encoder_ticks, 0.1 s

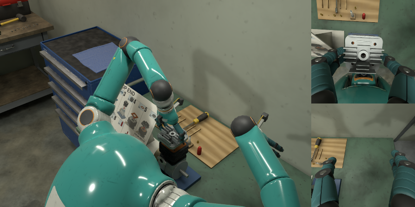R joints 32 123 29 131 -83 67 -30, 463 -252 306, 70 6 -72, 8 -100 0, 126, tips 0 -75 146, 12 74 147, -12 74 147. L joints 155 50 -73 128 -60 88 23, 293 13 263, 27 0 -96, 1 -100 0, 84, tips 0 51 145, 12 -50 147, -12 -49 147. Torso joints 382. Base. Camera -290 -567 1017, 52 61 -60, 76 -65 0
2417,3444,2378,3539,1107,2806,1711,126,0,-75,146,12,74,147,-12,74,147,3809,2615,1218,3500,1365,3050,2306,84,0,51,145,12,-50,147,-12,-49,147,382,0,0,2048

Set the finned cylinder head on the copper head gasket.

2418,3443,2378,3539,1107,2808,1711,126,0,-75,146,12,74,147,-12,74,147,3773,2611,1235,3496,1339,3069,2306,69,0,28,144,12,-30,146,-12,-30,146,381,0,0,2048
